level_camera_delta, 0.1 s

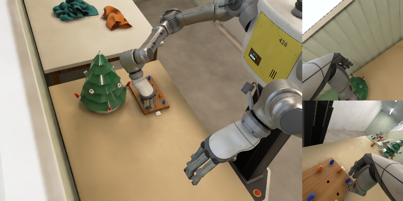R 37 1004 871, 0 100 0, 63 0 -78, 20, tips 16 32 134, 25 69 135, 7 68 135, -11 44 71. L 184 617 349, 0 100 0, 91 0 41, 104, tips 9 10 133, 25 -112 135, 6 -113 135, -11 -113 131. Base. Camera 1059, 4 75 66, 100 -6 0

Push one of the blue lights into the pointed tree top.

R500514501500500500493t500503500i500495500m500495500r500500500 L500500500 B500500500
